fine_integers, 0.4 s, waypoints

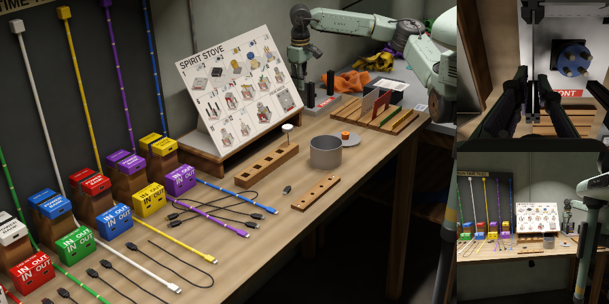R 775 53 963, 0 0 -100, 17 -99 0, 14. Base. Camera -483 1326 1703, 70 -52 -49, -63 -78 -8
77498,5258,96297,-31287,-2684,-57,1396,0,0,0

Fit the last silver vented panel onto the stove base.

76512,4625,100244,-31377,-1115,-85,2399,8,-3,0
